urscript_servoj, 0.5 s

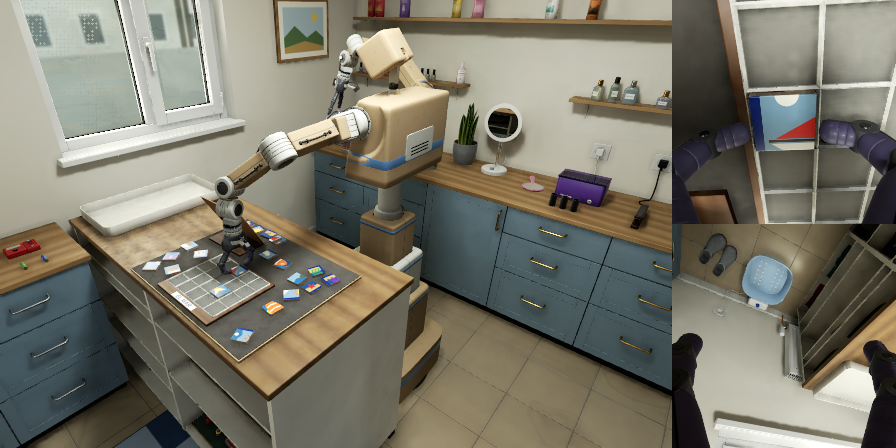R joints 130 17 -97 89 -84 25 51, 439 -134 1247, 27 11 -96, -39 92 0, 126, tips 0 -74 146, 0 74 147. L joints 69 94 -110 71 -50 13 -18, 149 693 874, 0 0 -100, 1 100 0, 50, tips 0 34 131, 0 -33 132. Torso joints 596. Base. Camera -882 1332 1675, 59 -66 -47, -75 -67 0
servoj([2.2687, 0.3036, -1.6905, 1.5567, -1.4677, 0.4308, 0.8898]) # right
rq_move(0) # right
set_thumb([0.000, -0.074, 0.146]) # right
set_index([0.000, 0.074, 0.147]) # right
servoj([1.2019, 1.6358, -1.9281, 1.2448, -0.8697, 0.2334, -0.3224]) # left
rq_move(154) # left
set_thumb([0.000, 0.034, 0.131]) # left
set_index([0.000, -0.033, 0.132]) # left
set_torso([0.596])
set_base([0.000, 0.000, 0.0000])

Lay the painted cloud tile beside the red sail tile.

servoj([2.2692, 0.3020, -1.6920, 1.5517, -1.4681, 0.4323, 0.8861]) # right
servoj([1.3111, 1.8090, -1.8963, 1.8079, -0.9857, -0.0723, -0.0284]) # left
rq_move(150) # left
set_thumb([0.000, 0.034, 0.132]) # left
set_index([0.000, -0.034, 0.134]) # left
set_base([0.000, 0.000, -0.0003])
